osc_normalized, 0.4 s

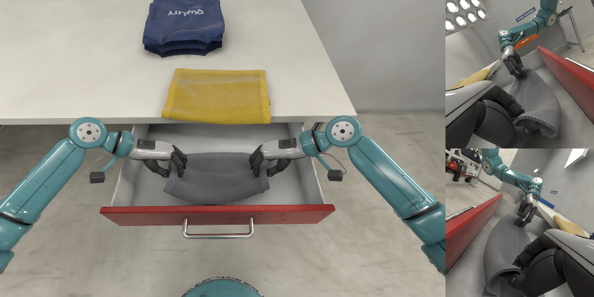R 452 -103 724, -16 29 -95, 25 94 24, 3, tips 14 38 123, 21 56 125, 4 57 125. L 451 130 724, -15 -30 -94, -27 93 -25, 6, tips 16 -37 123, 21 -59 125, 4 -59 125. Base. Head 0 56. Camera 187 0 1239, 56 0 -83, 0 -100 0

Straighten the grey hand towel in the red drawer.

[-0.032, 0.004, -0.061, 0.056, -0.016, -0.012, 0.99, 0.000, 0.000, 0.000, 0.000, 0.000, 0.000, 0.000, 0.000, 0.000, -0.024, -0.003, -0.062, -0.051, -0.010, 0.014, 1.00, 0.000, 0.000, 0.000, 0.000, 0.000, 0.000, 0.000, 0.000, 0.000, 0.000, 0.000, 0.000, 0.000, 0.000]
